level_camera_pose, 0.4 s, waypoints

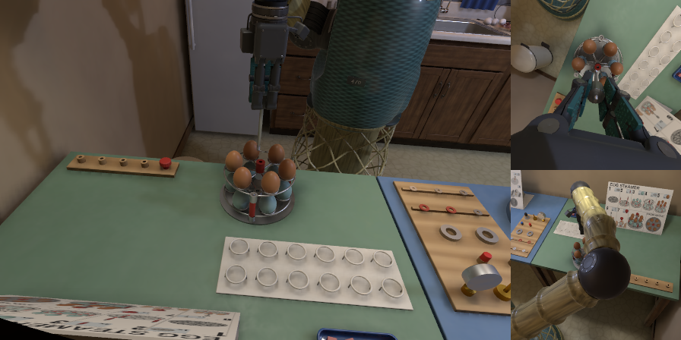R 31 259 569, 0 100 1, 18 1 -98, 22. Base. Camera 541, 4 62 78, 100 -6 0
R508565392500600501518501402022 B500500500

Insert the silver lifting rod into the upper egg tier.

R510565391501600500523500403000
